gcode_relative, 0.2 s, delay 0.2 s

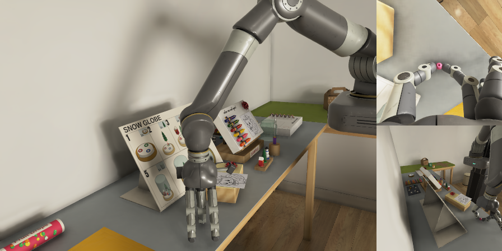R 433 466 26, 0 0 -100, -57 82 0, 12, tips 0 -20 176, 30 117 164, 0 16 178, -30 117 163. Camera 4 1113 518, 56 -79 -27, -82 -56 -6

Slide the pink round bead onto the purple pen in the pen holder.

G91 G1 X1.9 Y0.6 Z1.1 A-2.6 B5.4 C0.0 S0.0
M100 (index) 0.0 -2.7 1.9
M100 (ring) 0.0 -2.7 1.8
